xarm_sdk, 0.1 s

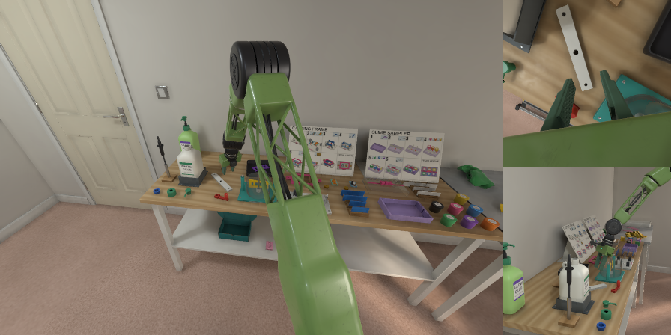R 932 120 106, 31 12 -94, 37 -93 0, 43. Base. Head -12 33. Camera 27 176 718, 82 -17 -54, -21 -98 0
arm.set_servo_cartesian([932.3, 119.9, 106.4, 179.9, -19.6, 22.0])
arm.set_gripper_position(350)
base.move(0.0, 0.0, 0.0)
head.move(-12.0, 33.0)

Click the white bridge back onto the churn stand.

arm.set_servo_cartesian([953.2, 145.9, 78.4, 180.0, -20.3, 24.4])
base.move(0.0, 0.1, 0.0)
head.move(-11.9, 33.0)
